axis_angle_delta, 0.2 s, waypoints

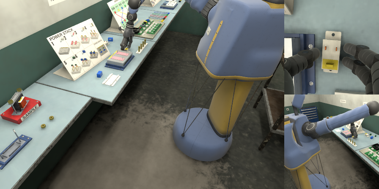R 715 -307 852, 23 0 -97, -47 -88 -11, 45, tips 0 -34 177, 15 33 178, -15 33 178. Base. Camera 752 1184 1579, -10 -77 -63, -99 11 3

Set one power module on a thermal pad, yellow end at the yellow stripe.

position: 0.0 0.0 0.0; gripper: 4.2; thumb: 0.0 0.2 0.0; index: 0.0 -0.2 0.0; middle: 0.0 -0.3 0.0
base: 0.0 0.0 0.0
